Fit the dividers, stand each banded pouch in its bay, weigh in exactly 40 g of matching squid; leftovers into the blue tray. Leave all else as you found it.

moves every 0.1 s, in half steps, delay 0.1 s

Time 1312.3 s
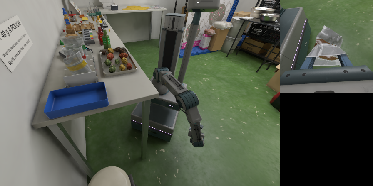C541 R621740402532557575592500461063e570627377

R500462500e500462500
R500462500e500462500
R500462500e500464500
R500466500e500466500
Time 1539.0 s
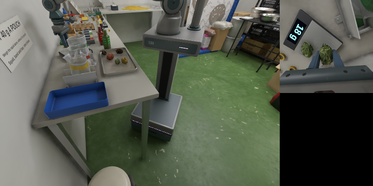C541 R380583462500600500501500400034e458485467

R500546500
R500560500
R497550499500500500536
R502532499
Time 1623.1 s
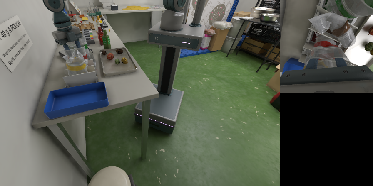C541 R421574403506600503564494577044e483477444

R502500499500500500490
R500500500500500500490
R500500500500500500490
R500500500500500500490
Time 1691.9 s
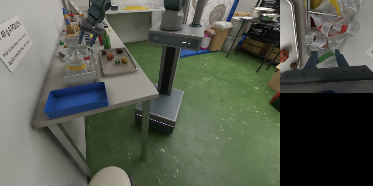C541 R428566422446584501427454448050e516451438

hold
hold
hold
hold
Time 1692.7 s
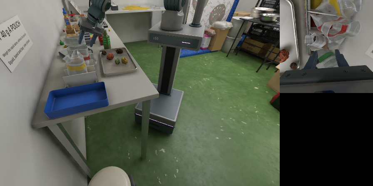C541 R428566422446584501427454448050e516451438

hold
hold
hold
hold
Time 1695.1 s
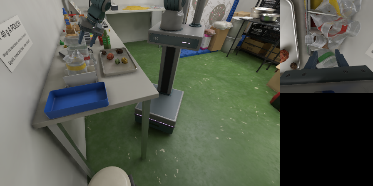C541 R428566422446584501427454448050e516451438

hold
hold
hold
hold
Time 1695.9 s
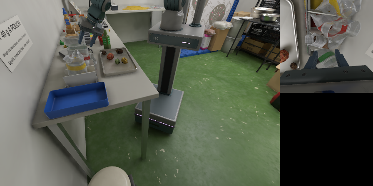C541 R428566422446584501427454448050e516451438

hold
hold
hold
hold
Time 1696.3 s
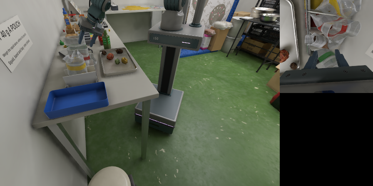C541 R428566422446584501427454448050e516451438

hold
hold
hold
hold
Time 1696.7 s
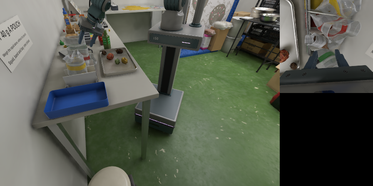C541 R428566422446584501427454448050e516451438

hold
hold
hold
hold
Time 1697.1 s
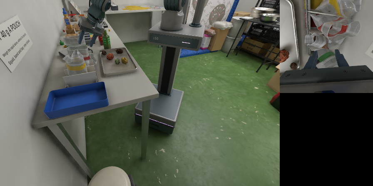C541 R428566422446584501427454448050e516451438

hold
hold
hold
hold
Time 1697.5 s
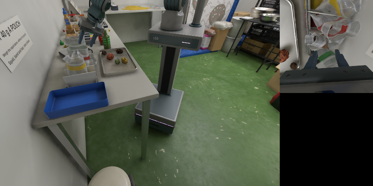C541 R428566422446584501427454448050e516451438

hold
hold
hold
hold
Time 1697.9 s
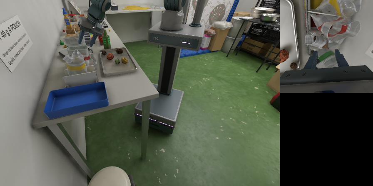C541 R428566422446584501427454448050e516451438

hold
hold
hold
hold
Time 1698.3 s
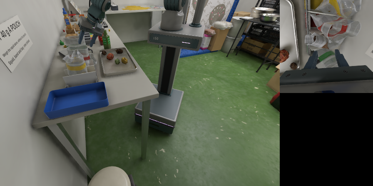C541 R428566422446584501427454448050e516451438

hold
hold
hold
hold
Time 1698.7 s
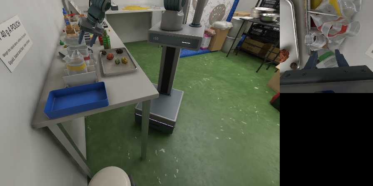C541 R428566422446584501427454448050e516451438

hold
hold
hold
hold
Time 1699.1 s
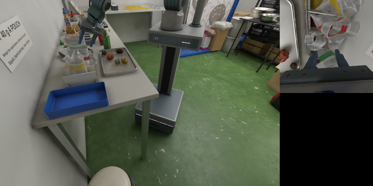C541 R428566422446584501427454448050e516451438

hold
hold
hold
hold
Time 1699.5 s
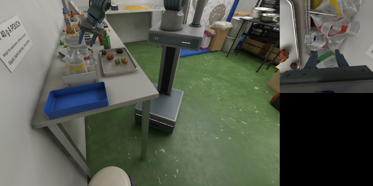C541 R428566422446584501427454448050e516451438

hold
hold
hold
hold
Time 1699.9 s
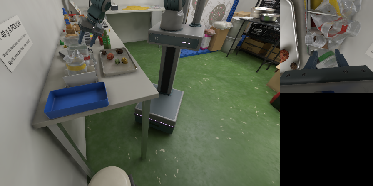C541 R428566422446584501427454448050e516451438

hold
hold
hold
hold
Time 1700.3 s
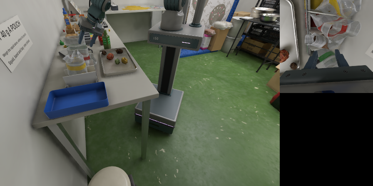C541 R428566422446584501427454448050e516451438

hold
hold
hold
hold
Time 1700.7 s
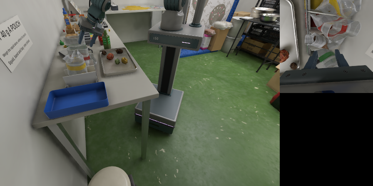C541 R428566422446584501427454448050e516451438

E492500
E472500
E442500
E409500
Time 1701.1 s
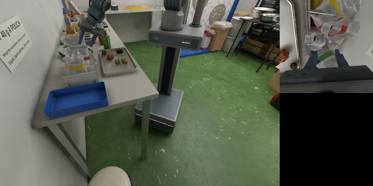C541 R428566422446584501427454448050e516451438

E378500
E354500
E340500
E335500
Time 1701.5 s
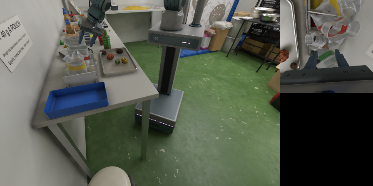C541 R428566422446584501427454448050e516451438

E341500
E356500
E381500
E413500
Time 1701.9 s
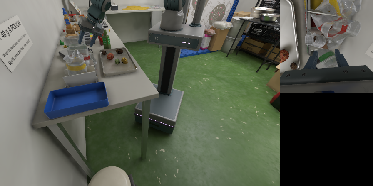C541 R428566422446584501427454448050e516451438

E448500
hold
hold
hold
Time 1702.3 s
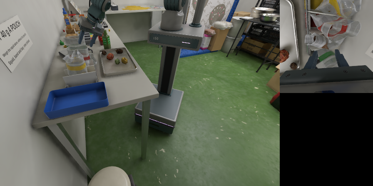C541 R428566423446584501427454448050e516451438

hold
hold
hold
hold
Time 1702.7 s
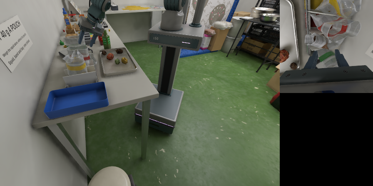C541 R428566422446584501427454448050e516451438

hold
hold
hold
hold
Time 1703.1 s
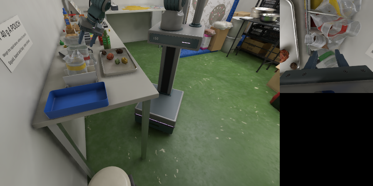C541 R428566422446584501427454448050e516451438

hold
hold
hold
hold
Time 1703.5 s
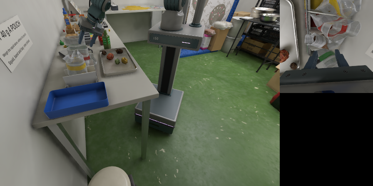C541 R428566422446584501427454448050e516451438

hold
hold
hold
hold
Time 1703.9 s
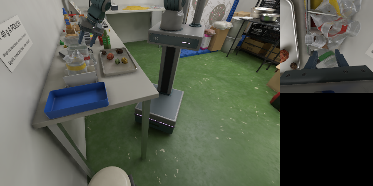C541 R428566422446584501427454448050e516451438

hold
hold
hold
hold
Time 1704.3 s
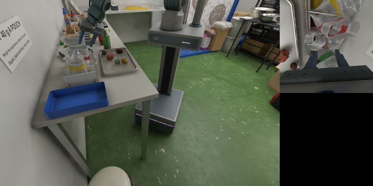C541 R428566422446584501427454448050e516451438

hold
hold
hold
hold
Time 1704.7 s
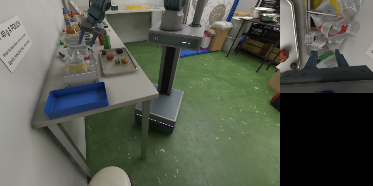C541 R428566422446584501427454448050e516451438

hold
hold
hold
hold
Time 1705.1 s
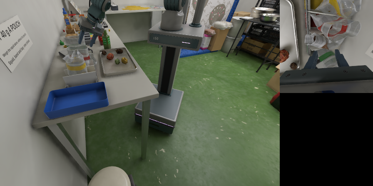C541 R428566422446584501427454448050e516451438

hold
hold
hold
hold
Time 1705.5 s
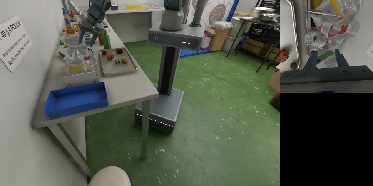C541 R428566422446584501427454448050e516451438

hold
hold
hold
hold
